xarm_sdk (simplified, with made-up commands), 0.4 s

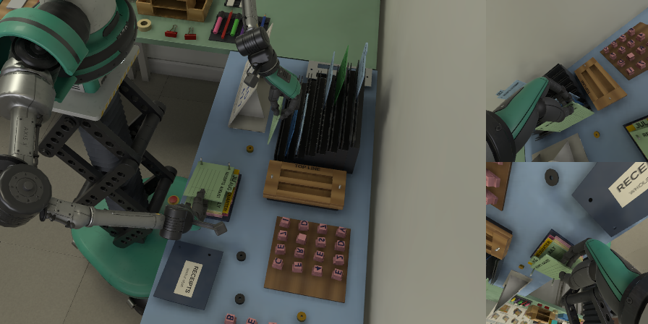R 343 -196 84, -5 98 -22, -2 -22 -98, 14, tips 15 32 124, 24 61 125, 6 61 125, -10 41 58, -22 40 52. L 495 30 216, -13 -1 -99, -99 -7 13, 0, tips 15 -40 125, 24 -55 125, 6 -55 125, -10 -41 57, -21 -41 52. Base. Camera 630 -882 1184, -15 59 -79, 97 25 0
right.set_servo_cartesian([343.3, -195.9, 83.7, -102.5, 1.8, 2.4])
right.set_gripper_position(121)
right.move_thumb(15.1, 32.1, 124.1)
right.move_index(24.3, 60.6, 125.4)
right.move_middle(6.4, 61.0, 125.0)
right.move_ring(-9.7, 41.1, 57.5)
right.move_little(-21.7, 40.4, 52.3)
left.set_servo_cartesian([495.1, 30.3, 215.8, 172.8, -0.3, -86.2])
left.set_gripper_position(0)
left.move_thumb(15.3, -40.2, 124.5)
left.move_index(23.9, -54.5, 125.2)
left.move_middle(6.1, -54.8, 125.1)
left.move_ring(-10.1, -41.2, 56.7)
left.move_little(-21.5, -40.6, 51.7)
base.move(0.0, 0.0, 0.0)

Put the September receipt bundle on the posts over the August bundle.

right.set_servo_cartesian([371.9, -190.3, 110.2, -99.6, -10.4, 4.3])
right.set_gripper_position(166)
right.move_thumb(15.2, 29.6, 124.1)
right.move_index(24.3, 63.4, 125.4)
right.move_middle(6.3, 63.4, 125.0)
right.move_ring(-9.7, 40.5, 63.5)
right.move_little(-21.4, 39.1, 57.4)
left.set_servo_cartesian([498.4, -20.7, 206.8, 156.4, -0.4, -85.7])
left.move_thumb(17.1, -53.2, 120.0)
left.move_index(22.2, -48.1, 122.7)
left.move_middle(6.0, -48.2, 121.9)
left.move_ring(-10.0, -43.1, 55.8)
left.move_little(-21.1, -40.6, 51.6)
base.move(0.1, -0.2, 0.0)
